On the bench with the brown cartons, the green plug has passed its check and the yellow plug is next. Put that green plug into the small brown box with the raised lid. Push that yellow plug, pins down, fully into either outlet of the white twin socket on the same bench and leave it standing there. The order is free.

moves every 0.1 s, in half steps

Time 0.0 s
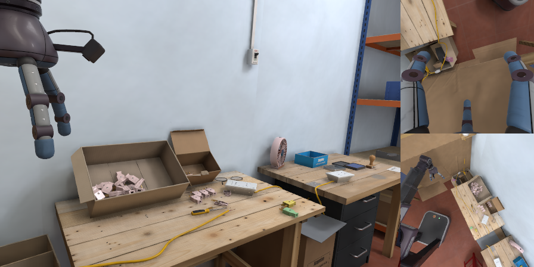C508 R440515334500600500481500402142t500418647i571541647m429541647e464454328

hold
R509500507500504502500t500506500i495497500m505497500
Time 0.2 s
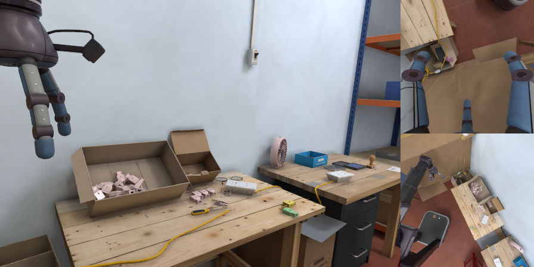C508 R440515334500600500481500402142t500418647i571541647m429541647e464454328

R522500519497512504500t500512500i490494500m510494500
R551500541495530507500t500511500i490494500m510494500
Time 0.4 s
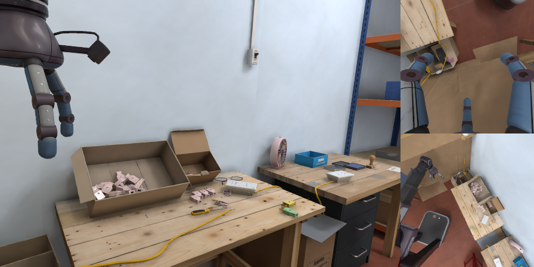C508 R441516335499600500479500402135t500424647i565538647m435538647e466454329

R582498568492548511500t500509499i491495499m509495499
R607498589492564515500t500506500i491495500m509495500
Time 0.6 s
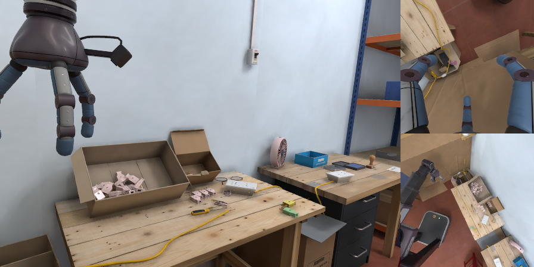C508 R449515342495600498464496407118t500432647i558533647m442533647e473454333

R621496601490572517500t500505500i490495500m510495500
R627496604490578517500t500506500i490494500m510494500
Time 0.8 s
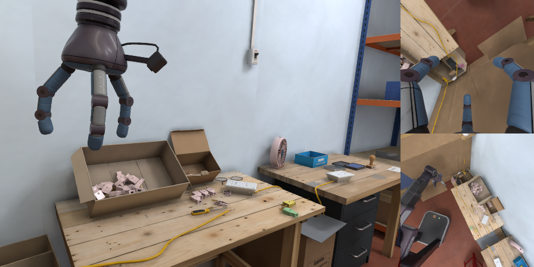C508 R459515350489599496445491417107t500435647i552530647m448530647e485454340

R629494607487580518500t500507500i490494500m510494500
R629492607487582518500t500508500i490494500m510494500
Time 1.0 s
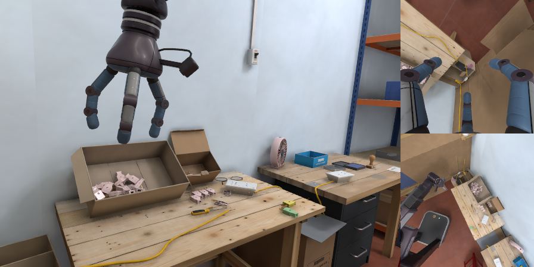C508 R470515359483598496428485432095t500440647i546527647m454527647e498454347

R629492607487582518500t500508500i490494500m510494500
R629490605487584518500t500508500i490494500m510494500
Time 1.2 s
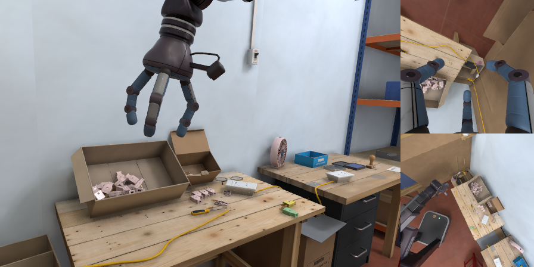C508 R480514368477597497415478452082t500445647i540523647m460523647e512454354

R629488605487586520500t500508500i490494500m510494500
R629488605485586520500t500508500i489494500m511494500
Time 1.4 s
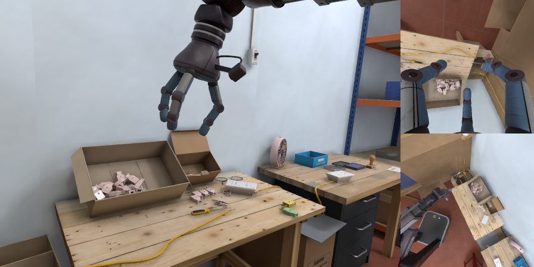C508 R491513376470595499407471476070t500450647i534520647m466520647e525454359

R629486605485586520500t500510500i489494500m511494500
R627486604485586522500t500512500i491495500m509495500
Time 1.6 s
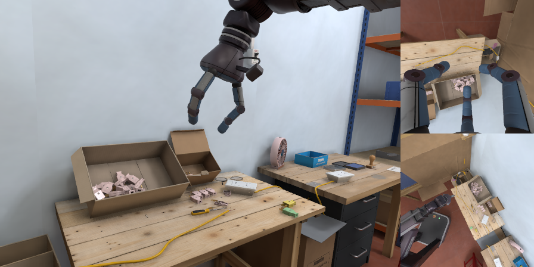C508 R502512385465594503406465501056t500456647i528516647m472516647e537454364

R627484602487586522500t500512500i495497500m505497500
R627482602487586524500t500512500i497498500m503498500
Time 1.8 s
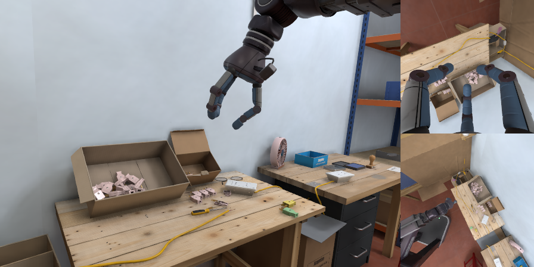C508 R513510394460591509413459525046t500464647i525514647m475514647e549454367

R627482602485586524500t500503499i498499499m502499499
R627480604484586526500t500509497i486492494m514492494
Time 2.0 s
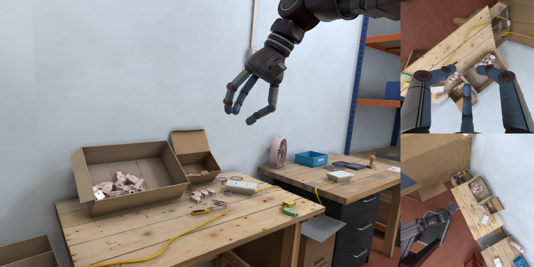C508 R523508403456588515425454548042t500467646i523514646m477514646e560454370

R625480604484584528500t500503500i499500500m501500500
R625478604486582528500t500503501i502501501m498501501
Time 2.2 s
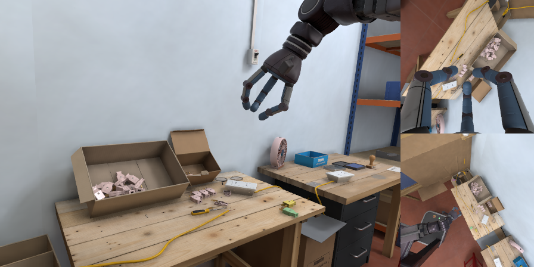C508 R534506412453585522443451567032t500471646i519511645m481511645e569454374

R625476602488580531500t500500501i505503502m495503502
R625476602487578533500t500502500i503502501m497502501
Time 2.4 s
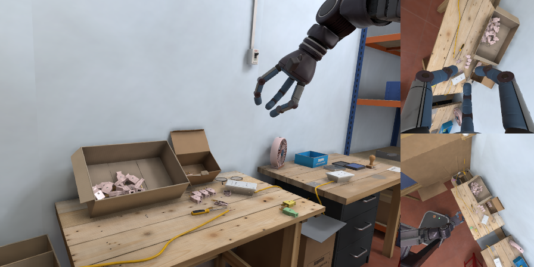C508 R545504420451582530465450579037t500471646i522513646m478513646e579454377

R626474600487578535500t500502500
R625474602487576537500
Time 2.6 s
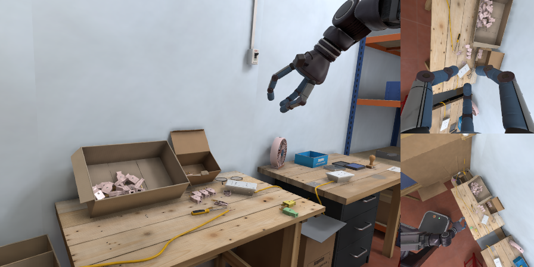C508 R552503427451579536483451585037t500473646i523513646m477513646e587454380

R625474602487574537500i501500500m499500500
R618474597489566535500
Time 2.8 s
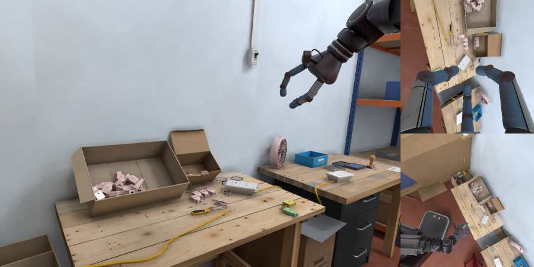C508 R566500438451574545513455588038t500473646i523514647m477514646e595454384

R605476585491558533500
R582480568494546527500
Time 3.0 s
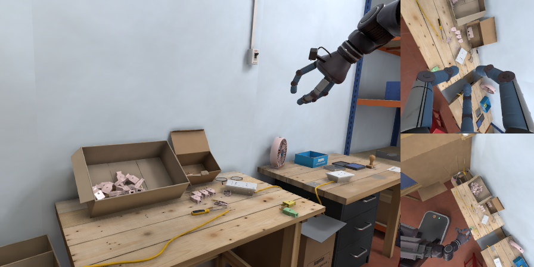C508 R575498445452571551531459586038t500473646i523513646m477513646e603454387

R560484549495534520500
R536490529498520512500
